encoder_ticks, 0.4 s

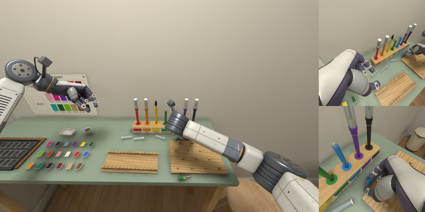R joints 63 22 -69 94 26 -101 138, 641 -87 62, 41 32 -85, 36 -92 -17, 13, tips 16 27 124, 16 66 126, 6 43 74, -10 40 66, -21 40 59. L joints 62 50 -26 83 94 -89 21, 585 279 262, -26 -57 -78, -95 31 8, 13, tips 15 -27 124, 15 -66 126, 6 -43 74, -10 -40 66, -21 -39 60. Torso joints 625. Base. Camera 139 1 557, 84 1 -55, 1 -100 0
2761,2298,1268,3118,2343,901,3620,13,16,27,124,16,66,126,6,43,74,-10,40,66,-21,40,59,2749,2613,1751,2993,3119,1030,2284,13,15,-27,124,15,-66,126,6,-43,74,-10,-40,66,-21,-39,60,625,0,0,2048

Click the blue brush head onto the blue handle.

2735,2295,1258,3098,2319,933,3626,13,16,26,124,16,67,126,6,44,75,-10,41,65,-21,40,59,2749,2613,1751,2993,3119,1030,2284,13,15,-26,124,15,-66,126,6,-43,74,-10,-40,66,-21,-39,60,625,0,0,2048
